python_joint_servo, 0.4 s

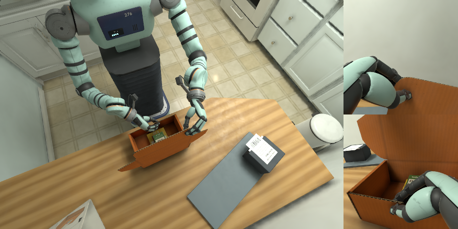R joints 28 14 -19 106 54 -72 71, 516 -8 914, 0 77 -64, 100 0 0, 0, tips 13 34 104, 17 43 105, 5 44 105. L joints 50 21 -14 97 34 -54 90, 658 61 1126, 48 -80 -35, -87 -38 -32, 0, tips 13 -34 104, 18 -44 105, 4 -43 106. Torso joints 251. Base. Camera 791 -49 1662, -36 15 -92, 38 93 0
right.servo_j([0.494, 0.239, -0.329, 1.848, 0.946, -1.249, 1.247])
right.gripper.move(0.000)
right.move_thumb(0.013, 0.034, 0.104)
right.move_index(0.017, 0.043, 0.105)
right.move_middle(0.005, 0.044, 0.105)
left.servo_j([0.879, 0.359, -0.237, 1.693, 0.600, -0.938, 1.572])
left.gripper.move(0.000)
left.move_thumb(0.013, -0.034, 0.104)
left.move_index(0.018, -0.044, 0.105)
left.move_middle(0.004, -0.043, 0.106)
torso.move(0.251)
base.move(0.000, 0.000, 0.000)

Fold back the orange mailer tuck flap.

right.servo_j([0.498, 0.238, -0.329, 1.844, 0.947, -1.249, 1.248])
right.move_thumb(0.017, 0.064, 0.087)
right.move_index(0.016, 0.025, 0.095)
right.move_middle(0.004, 0.032, 0.098)
left.servo_j([0.733, 0.261, -0.235, 1.713, 0.195, -0.538, 1.464])
left.move_thumb(0.017, -0.063, 0.087)
left.move_index(0.016, -0.025, 0.094)
left.move_middle(0.004, -0.030, 0.098)
